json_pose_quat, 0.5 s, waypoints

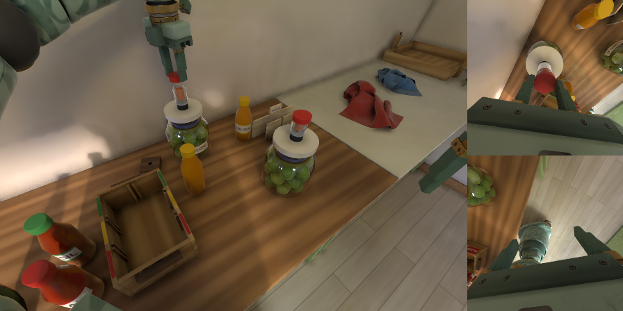R 425 -234 278, 0 0 -100, 0 -100 0, 110. L 611 350 279, -1 0 -100, -30 -96 1, 42. Base. Head 20 46. Camera 168 28 512, 65 24 -72, 34 -94 0
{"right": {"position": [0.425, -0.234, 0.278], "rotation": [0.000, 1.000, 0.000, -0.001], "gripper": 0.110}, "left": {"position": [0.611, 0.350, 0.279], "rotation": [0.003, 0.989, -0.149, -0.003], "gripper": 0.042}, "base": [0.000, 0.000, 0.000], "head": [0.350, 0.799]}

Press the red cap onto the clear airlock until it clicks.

{"left": {"position": [0.613, 0.352, 0.266], "rotation": [0.000, 0.990, -0.142, 0.002], "gripper": 0.032}, "base": [0.000, 0.000, -0.001]}
